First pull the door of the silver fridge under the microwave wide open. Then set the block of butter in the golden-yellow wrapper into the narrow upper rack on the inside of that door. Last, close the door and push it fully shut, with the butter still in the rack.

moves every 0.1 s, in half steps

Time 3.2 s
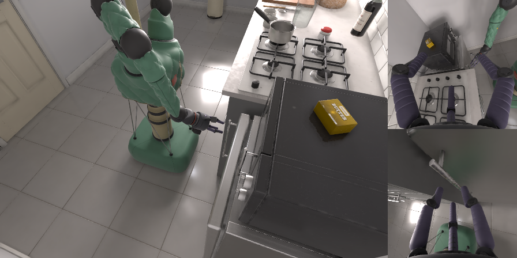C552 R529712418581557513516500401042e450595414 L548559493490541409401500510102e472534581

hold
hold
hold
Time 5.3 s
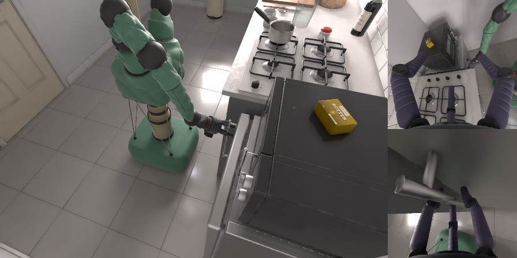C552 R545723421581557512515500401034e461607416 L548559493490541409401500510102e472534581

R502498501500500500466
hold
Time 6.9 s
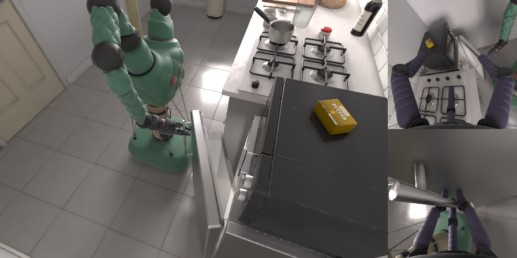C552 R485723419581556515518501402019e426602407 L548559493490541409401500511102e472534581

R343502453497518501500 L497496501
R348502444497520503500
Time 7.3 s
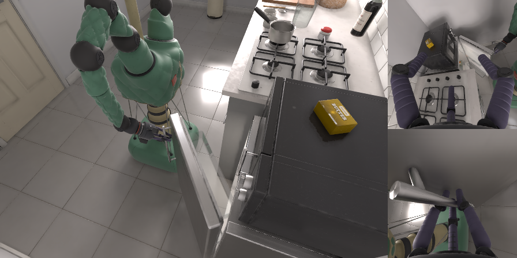C552 R462723409582557507508501400019e410601406 L548559493490541409401500511102e472534581

R358502422498512499500
R361502412498514499500
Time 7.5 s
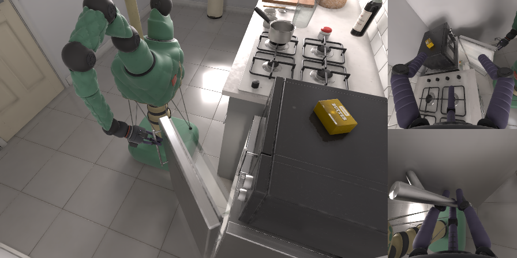C552 R450723403582557505506501400019e403601405 L548559493490541409401500511102e472534581

R365502406498514499500
R370502399497514501500e441518495
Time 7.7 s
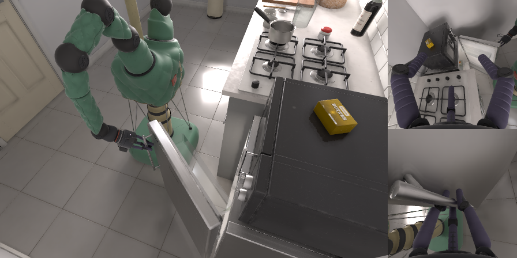C552 R440723395582557502502501400019e397601404 L548559493490541409401500511102e472534581

R374502392497512501500e448524493 Le503500499
R381502385497512501500e453530488 Le503500499
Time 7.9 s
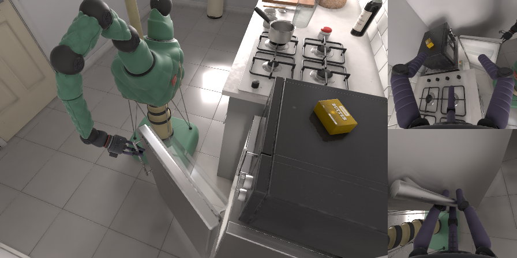C552 R430723386582557500500501400019e393603404 L548559493490541409401500511102e473534581

R387502379497512501500e455538483
R393502373497512501500e460542480 Le500500500
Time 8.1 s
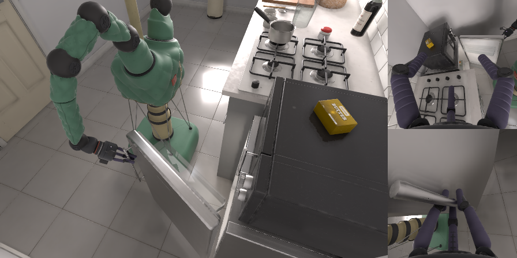C552 R424723379582557498497501400019e390605402 L548559493490541409401500511102e473534581

R400502367498512499500
R408502361498512499500
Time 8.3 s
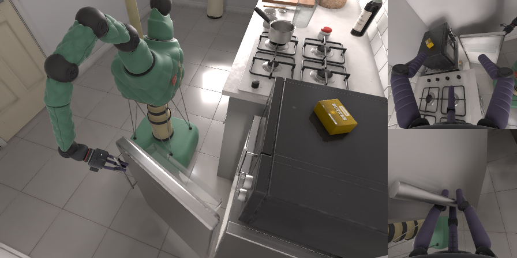C552 R416723368582557496495501400019e387609400 L547559493490541409401500511102e473534581

R416500357498512499500
R425500354497512501500
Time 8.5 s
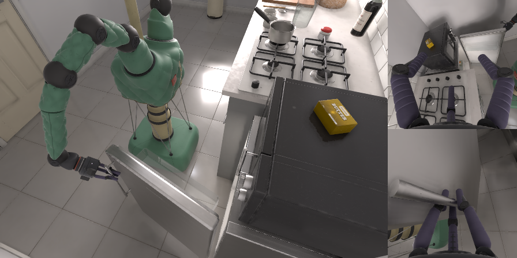C552 R408723354582557494492501400019e384614398 L548559493490541409401500511102e473534581

R433500350497514501500
R441500351497514501500
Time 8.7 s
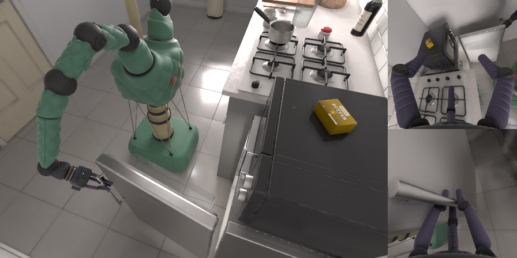C552 R402723342582557491489501401019e383619395 L548559493490541409401500511102e473534581

R450500354497514501500
R463500373497512501500
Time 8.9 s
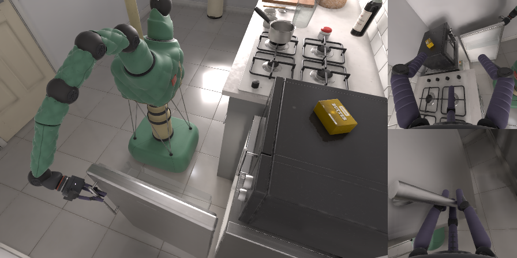C552 R399723333581557490487501401019e382627393 L548559493490541409401500511102e473534581

R473500400497510501500
R484500435
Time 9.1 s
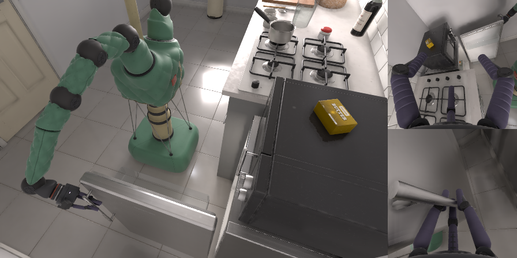C552 R397723322581557488484501401019e382634391 L548559493490541409401500511102e473534581

R490500467498506499500
hold
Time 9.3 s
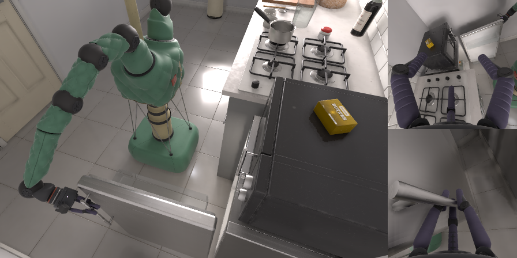C552 R396723320581558487484501401019e382638391 L548559493490541409401500511102e473534581

hold
hold
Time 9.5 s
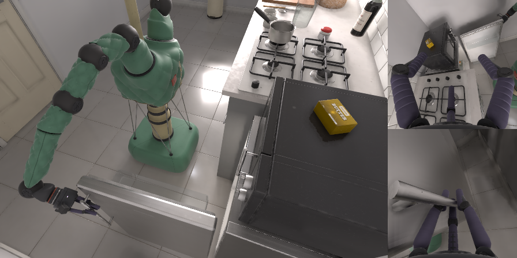C552 R396723319581558486483501401019e382638391 L548559493490541409401500510102e473534581

hold
R497500501498502499519
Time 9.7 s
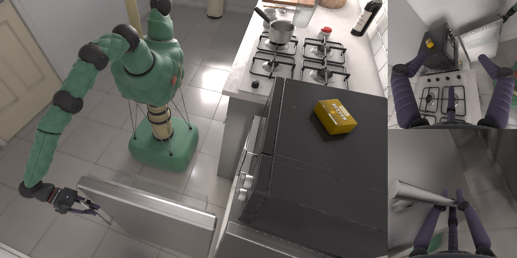C552 R396723319581558486483501401019e382638391 L548559493490541409401500510102e473534581

hold
hold
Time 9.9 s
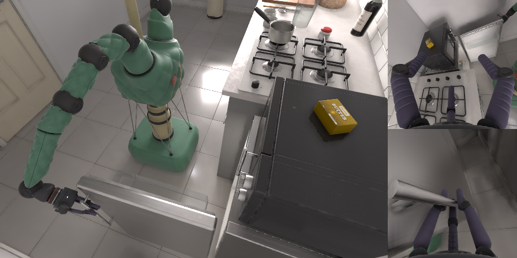C552 R396723319581558486483500402025e382638391 L548559493490541409401500510102e473534581

hold
hold
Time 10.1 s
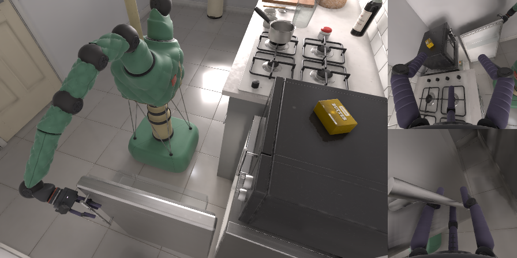C552 R396724319581557486482500402038e382638391 L547559493490541409401500511102e473534581

hold
R495492502
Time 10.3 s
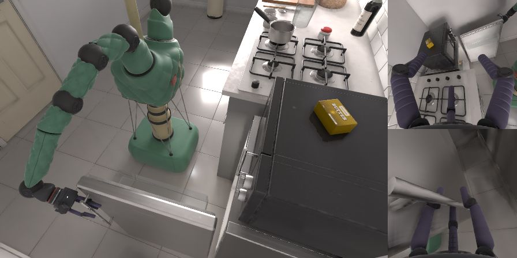C552 R396723319581557485482500402038e382638391 L548559493490541409401500510102e473534581

R477482505
R455462508500500500503
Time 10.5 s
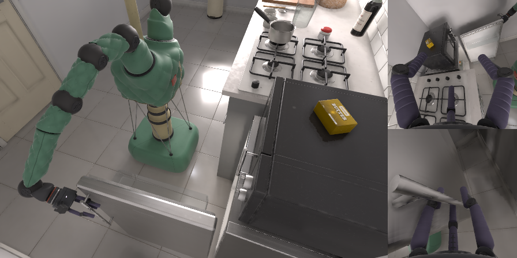C552 R394722320581557485482500402038e381638391 L548559493490541409401500510102e473534581

R434432509498500499500
R427400511494500500511
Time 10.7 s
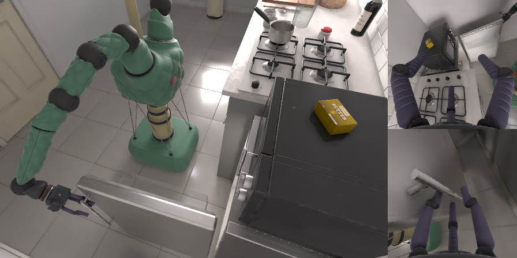C552 R389717320581557485482500402044e379636391 L547559493490541409401500510102e473534581

R442372508489502501500
R466354507485502501509
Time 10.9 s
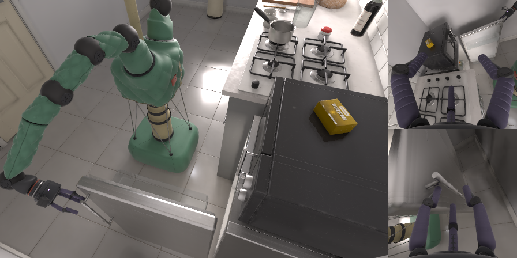C552 R384707321580557482481496402051e376628392 L547559493490541409401500510102e473534581

R488342504480502502500
R499332504478502503509
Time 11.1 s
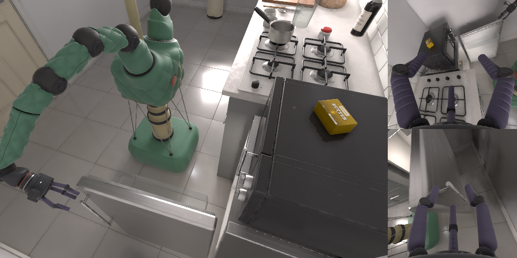C552 R383695321580556478480491402060e376616393 L547559493490541409401500510102e473534581

R518332508478502503500
R538332513476500502506
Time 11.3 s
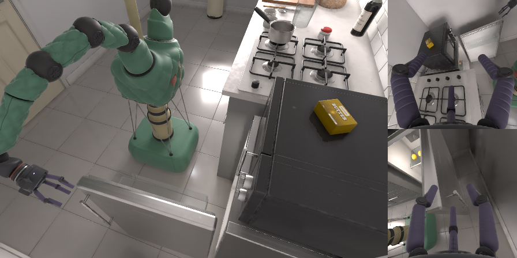C552 R384682321579556474479484403067e378603396 L547559493490541409401500510102e473534581

R568346519476498502500
R593360523475496504504
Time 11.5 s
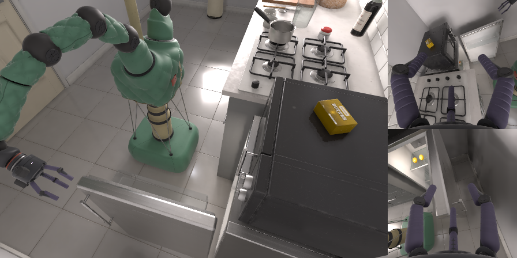C552 R388672322579555471480479404070e382590399 L547559493490541409401500510102e473534581

R617380527475496504500
R635396531477494505503
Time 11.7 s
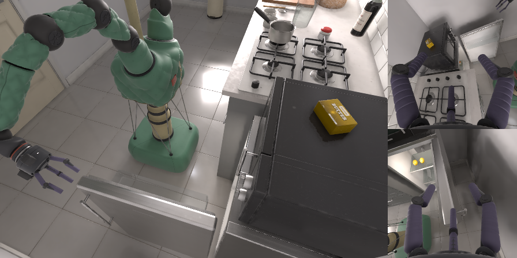C552 R399660324578554467481470406075e388579403 L548559493490541409401500510102e473534581

R645408534477494505500
R647414535477492505503
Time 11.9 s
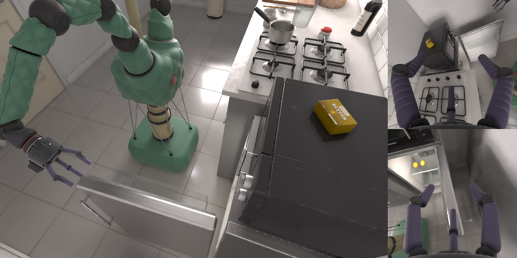C552 R411653326577553465483464408078e395570408 L548559493490541409401500510102e473534581

R646416537477492505500
R646416537479492506503
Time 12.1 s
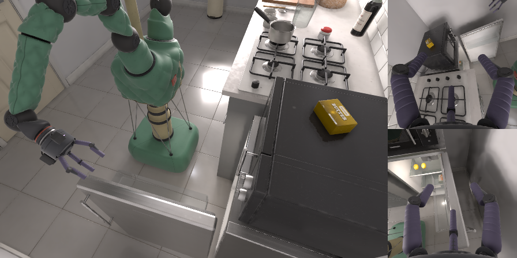C552 R420648328577552464485460410079e401563413 L548559493490541409401500510102e473534581

R648416538479494506500
R648416536479494506504
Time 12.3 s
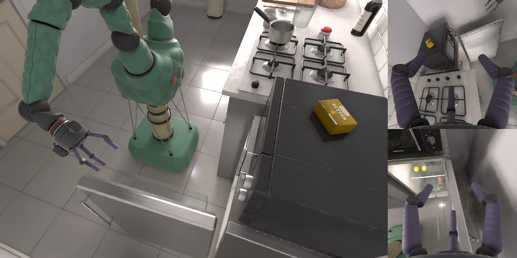C552 R435640332577551461488453413084e406557420 L548559493490541409401500510102e473534581

R648416536478494507500
R647414535477494507503
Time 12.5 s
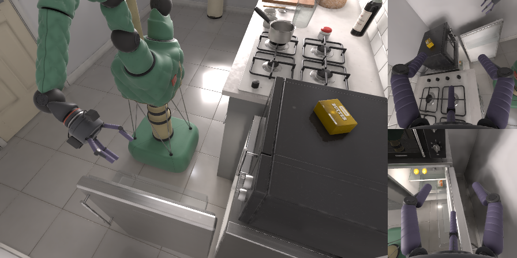C552 R447634334576550459490447416088e411552426 L548559493490541409401500510102e472534581

R646414537477494507500
R644416536478494507503
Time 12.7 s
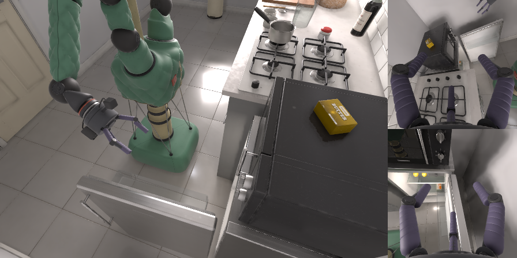C552 R459627337576549457492442419091e413548433 L548559493490541409401500510102e472534581

R644416536478494507500
R645416534478494507503
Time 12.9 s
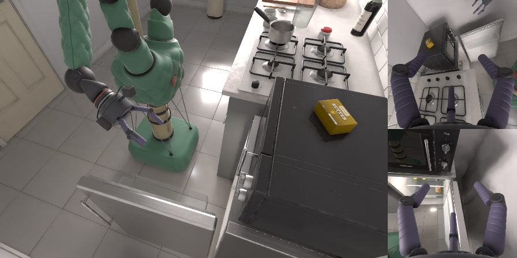C552 R470621339575549456495437422094e414545438 L548559493490541409401500510102e472534581

R648418536478496507500
R651422534478498509500
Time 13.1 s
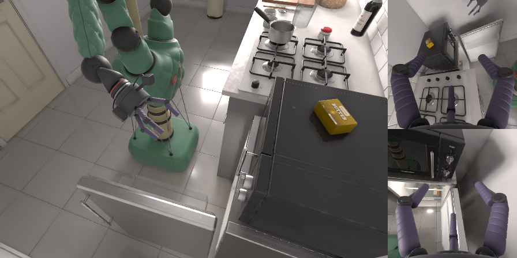C552 R482615342575548454498432426095e414543442 L548559493490541409401500510102e472534581

R653426535478500509500
R653432535476502509504
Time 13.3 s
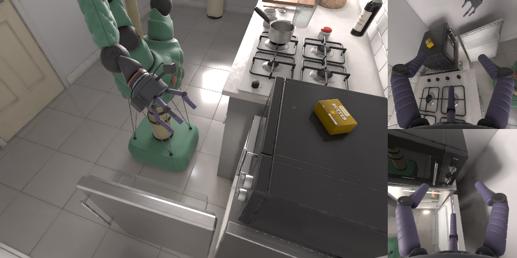C552 R495610345573547451500428430097e414542444 L548559493490541409401500510102e472534581

R655436536476506509500
R657442536478508509500
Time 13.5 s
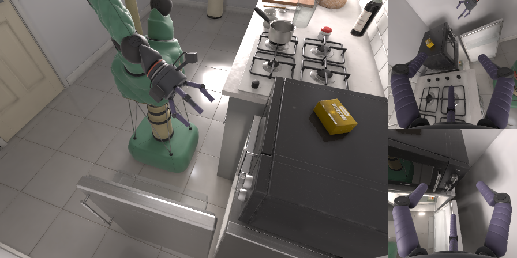C552 R504606347572546448501425434099e414543444 L548559493490541409401500510102e472534581

R661450536477510511500
R661456536479512512500
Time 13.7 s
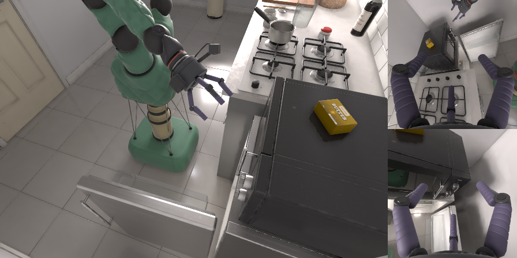C552 R520602350568545442502420440099e416543441 L548559493491541409401500510102e472534581

R663464536478514514500
R665468537478516514503
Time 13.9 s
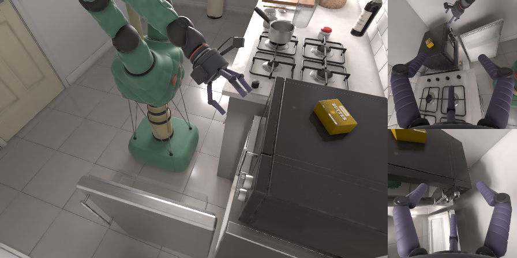C552 R533599352563545437503417444099e422543436 L548559493491541409401500510102e472534581

R665476537478518514500
R665480537480522514500
